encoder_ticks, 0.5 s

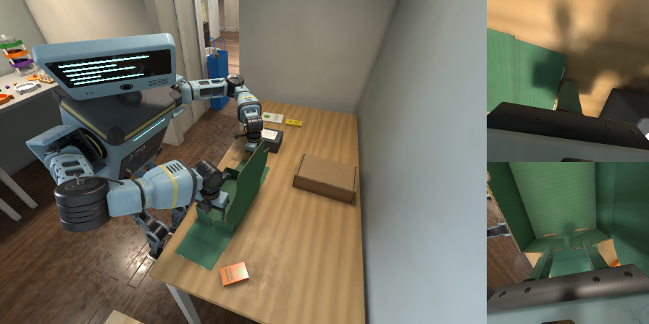R joints 138 27 -114 100 -77 71 -25, 511 -117 84, 1 1 -100, 100 5 1, 57. L joints 115 58 -96 109 -98 83 -126, 486 309 18, 1 5 -100, -3 100 5, 0. Torso joints 350. Base. Camera 812 -508 780, -32 67 -67, 90 43 1
3621,2357,748,3189,1168,2858,1763,57,3362,2706,954,3287,927,2988,609,0,350,0,0,2048

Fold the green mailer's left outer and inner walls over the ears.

3607,2355,741,3181,1163,2849,1757,59,3351,2685,956,3260,928,2976,592,0,349,0,0,2048
